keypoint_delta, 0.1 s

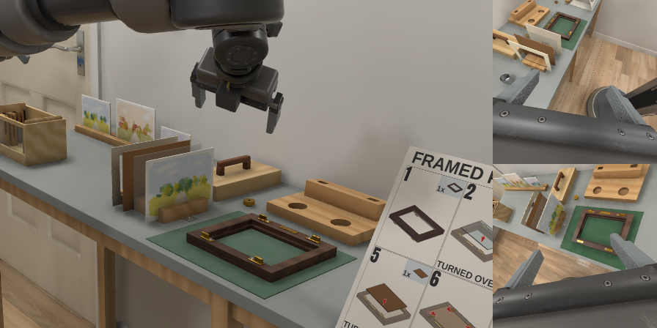R -7 232 1066, -1 67 74, 94 25 -23, 110. L -492 223 1402, 71 58 -40, -54 9 -84, 110. Camera 525, 1 29 96, 100 -4 0

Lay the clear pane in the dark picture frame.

R500528531490488502476520489 L500500500
